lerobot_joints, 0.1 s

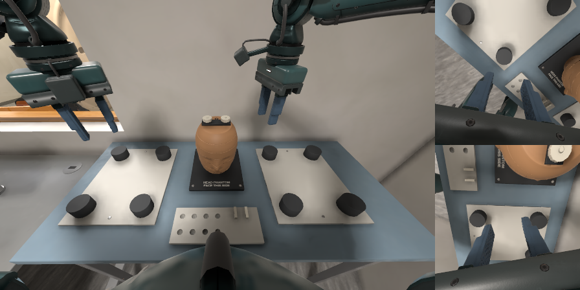R joints 140 25 -126 91 -46 82 123, 454 -130 276, 0 1 -100, 96 27 1, 42. L joints 122 58 -90 112 -64 108 -89, 371 253 286, 0 0 -100, 55 -83 0, 42. Torso joints 331. Base. Head 0 40. Camera 114 0 460, 76 0 -64, 0 -100 0
{"right_j1.pos": 139.6, "right_j2.pos": 25.3, "right_j3.pos": -125.5, "right_j4.pos": 91.3, "right_j5.pos": -46.1, "right_j6.pos": 82.1, "right_j7.pos": 122.9, "right_grip.pos": 38, "left_j1.pos": 121.5, "left_j2.pos": 58.2, "left_j3.pos": -90.1, "left_j4.pos": 111.5, "left_j5.pos": -63.9, "left_j6.pos": 107.9, "left_j7.pos": -88.8, "left_grip.pos": 38, "t1.pos": 330.7, "forward.pos": 0.0, "left.pos": 0.0, "turn_left.pos": 0.0, "pan.pos": 0.1, "tilt.pos": 40.1}

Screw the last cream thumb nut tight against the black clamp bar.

{"right_j1.pos": 143.3, "right_j2.pos": 34.5, "right_j3.pos": -125.9, "right_j4.pos": 99.7, "right_j5.pos": -48.8, "right_j6.pos": 84.8, "right_j7.pos": 116.4, "right_grip.pos": 38, "left_j1.pos": 121.6, "left_j2.pos": 58.2, "left_j3.pos": -90.1, "left_j4.pos": 111.5, "left_j5.pos": -63.9, "left_j6.pos": 107.9, "left_j7.pos": -88.8, "left_grip.pos": 38, "t1.pos": 330.7, "forward.pos": -0.2, "left.pos": -0.1, "turn_left.pos": 0.0, "pan.pos": 0.0, "tilt.pos": 40.1}
